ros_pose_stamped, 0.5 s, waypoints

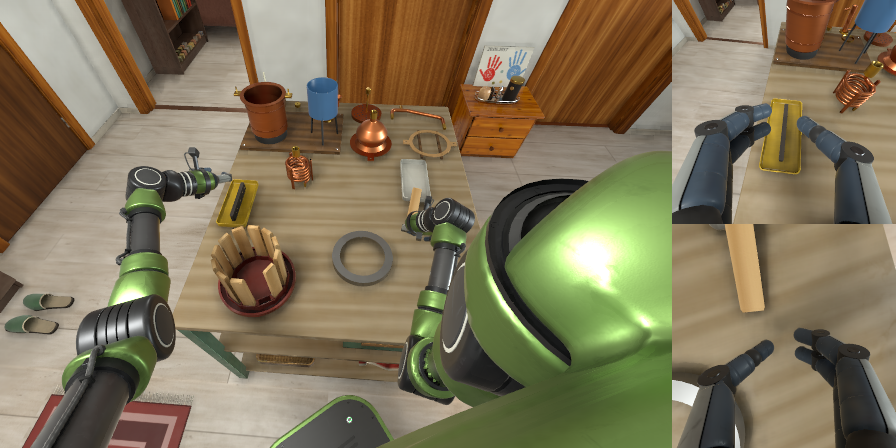R 422 -558 810, 17 -39 -91, -76 -64 13, 22, tips 0 -20 145, 12 19 147, -12 19 146. L 834 -85 970, 69 -43 -58, -55 -84 -4, 28, tips 0 23 145, 12 -22 147, -12 -22 146. Base. Head -32 53. Camera 97 -41 1594, 51 -32 -80, -53 -85 0
right_pose: {position: {x: 0.4220, y: -0.5584, z: 0.8100}, orientation: {x: 0.890, y: -0.401, z: 0.159, w: 0.146}}
right_gripper: {position: 0.0219}
right_thumb: {thumb_x: 0.0000, thumb_y: -0.0199, thumb_z: 0.1454}
right_index: {index_x: 0.0115, index_y: 0.0191, index_z: 0.1467}
right_middle: {middle_x: -0.0115, middle_y: 0.0191, middle_z: 0.1464}
left_pose: {position: {x: 0.8344, y: -0.0854, z: 0.9697}, orientation: {x: 0.849, y: -0.261, z: 0.444, w: 0.115}}
left_gripper: {position: 0.0277}
left_thumb: {thumb_x: 0.0000, thumb_y: 0.0231, thumb_z: 0.1455}
left_index: {index_x: 0.0115, index_y: -0.0219, index_z: 0.1467}
left_middle: {middle_x: -0.0115, middle_y: -0.0217, middle_z: 0.1465}
base: {forward: 0.0000, left: 0.0000, turn_left: 0.000}
head: {pan: -0.557, tilt: 0.924}

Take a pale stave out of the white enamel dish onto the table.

right_pose: {position: {x: 0.4196, y: -0.5572, z: 0.7826}, orientation: {x: 0.890, y: -0.401, z: 0.158, w: 0.146}}
right_gripper: {position: 0.0242}
right_thumb: {thumb_x: 0.0000, thumb_y: -0.0225, thumb_z: 0.1454}
right_index: {index_x: 0.0115, index_y: 0.0211, index_z: 0.1467}
right_middle: {middle_x: -0.0115, middle_y: 0.0210, middle_z: 0.1465}
left_pose: {position: {x: 0.8348, y: -0.0857, z: 0.9697}, orientation: {x: 0.849, y: -0.261, z: 0.444, w: 0.115}}
left_gripper: {position: 0.0275}
left_thumb: {thumb_x: 0.0000, thumb_y: 0.0230, thumb_z: 0.1455}
left_index: {index_x: 0.0115, index_y: -0.0216, index_z: 0.1466}
left_middle: {middle_x: -0.0115, middle_y: -0.0215, middle_z: 0.1464}
base: {forward: 0.0001, left: 0.0000, turn_left: 0.000}
